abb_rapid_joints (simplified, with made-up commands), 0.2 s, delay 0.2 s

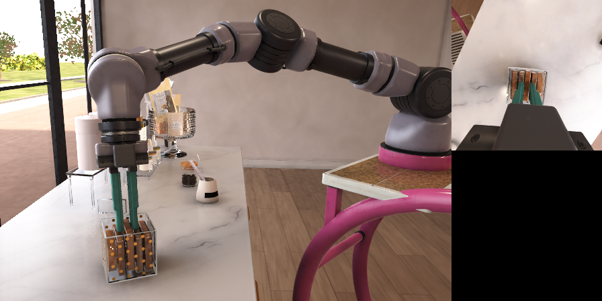R joints -54 72 51 51 -62 83 -94, 414 661 85, -19 7 -98, 36 93 0, 11. Camera -122 953 358, 70 -68 -24, -69 -72 2
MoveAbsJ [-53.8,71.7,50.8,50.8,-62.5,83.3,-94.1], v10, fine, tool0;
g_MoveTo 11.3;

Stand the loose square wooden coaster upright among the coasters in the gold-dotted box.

MoveAbsJ [-54.0,71.8,50.7,50.3,-62.5,83.6,-94.3], v10, fine, tool0;
g_MoveTo 26.3;
